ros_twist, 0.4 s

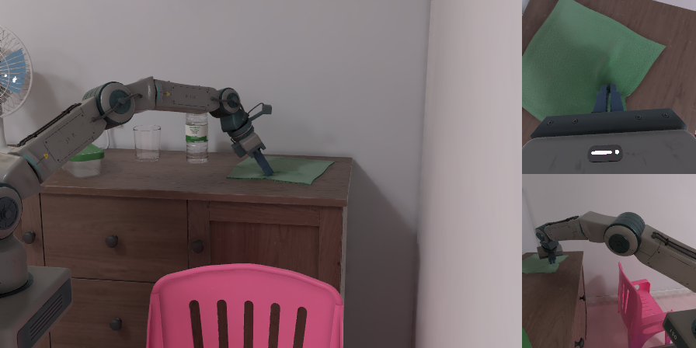R 699 -481 818, 22 -49 -84, -91 -41 0, 5. Camera -1379 -755 1385, 95 13 -27, 14 -99 0

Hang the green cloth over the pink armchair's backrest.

twist: {linear: {x: -0.016, y: -0.001, z: 0.022}, angular: {x: 0.01, y: 0.02, z: 0.01}}
gripper: {position: 0.000}
